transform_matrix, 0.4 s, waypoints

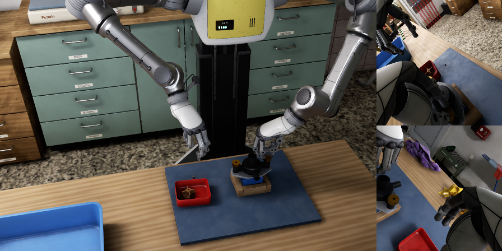R 591 -230 199, 0 0 -100, 92 39 0, 59, tips 12 13 134, 26 88 135, 7 89 135, -11 43 71. L 600 3 146, 0 1 -100, 10 100 0, 9, tips 17 -39 134, 26 -62 136, 7 -67 138, -11 -43 71. Base. Camera 1642 -366 1061, -80 9 -59, 13 99 -3
right matrix: -0.386 0.923 0.001 0.591 0.923 0.385 0.005 -0.230 0.004 0.003 -1.000 0.199; gripper: 0.059; thumb: 0.012 0.013 0.134; index: 0.026 0.088 0.135; middle: 0.007 0.089 0.135; ring: -0.011 0.043 0.071
left matrix: -0.995 0.099 -0.004 0.600 0.099 0.995 0.005 0.003 0.005 0.005 -1.000 0.146; gripper: 0.009; thumb: 0.017 -0.039 0.134; index: 0.026 -0.062 0.136; middle: 0.007 -0.067 0.138; ring: -0.011 -0.043 0.071
base: 0.000 0.000 0.000

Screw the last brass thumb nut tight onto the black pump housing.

right matrix: -0.386 0.923 0.002 0.591 0.923 0.386 0.004 -0.229 0.003 0.003 -1.000 0.199; index: 0.026 0.089 0.135
left matrix: -0.667 -0.745 -0.002 0.600 -0.745 0.667 0.000 0.002 0.001 0.002 -1.000 0.145; gripper: 0.007; middle: 0.007 -0.062 0.136; ring: -0.011 -0.043 0.072
